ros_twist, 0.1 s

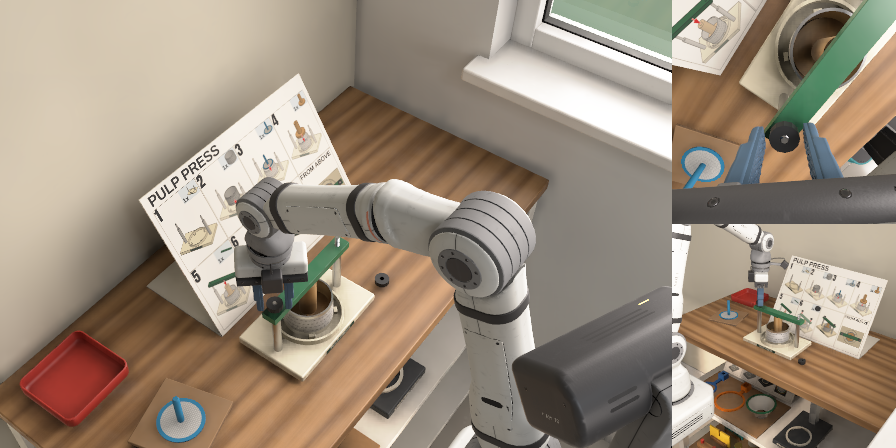R 504 -4 954, 0 0 -100, -74 -68 0, 35. Base. Camera -70 598 2061, 40 -54 -74, -80 -60 1

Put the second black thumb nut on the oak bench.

twist: {linear: {x: 0.000, y: 0.000, z: 0.000}, angular: {x: -0.01, y: 0.00, z: -2.22}}
gripper: {position: 0.035}
cmd_vel: {linear: {x: 0.000, y: 0.000}, angular: {z: 0.00}}
